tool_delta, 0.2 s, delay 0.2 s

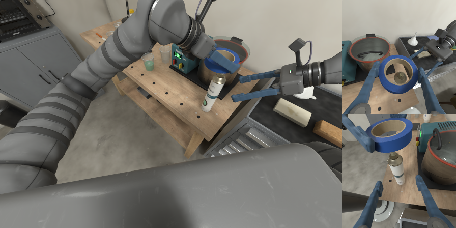R 270 329 318, -64 68 37, 50 0 86, 99. L 174 233 369, 78 55 31, 37 0 -93, 111. Camera 531, 0 85 52, 100 0 0

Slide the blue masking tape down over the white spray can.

R479499464501499500500 L502517512496501502490
